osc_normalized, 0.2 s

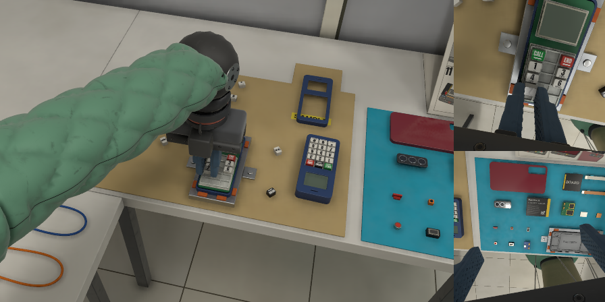R 593 81 1110, 0 0 -100, 0 -100 0, 110. L 567 529 853, -1 0 -100, -29 -96 1, 13. Base. Camera 98 547 1458, 64 -7 -77, -8 -100 2

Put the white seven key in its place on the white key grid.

[0.000, 0.000, 0.000, 0.000, 0.000, 0.000, -1.00, 0.002, 0.001, -0.034, 0.000, 0.000, 0.000, 0.80, 0.000, 0.000, 0.000]
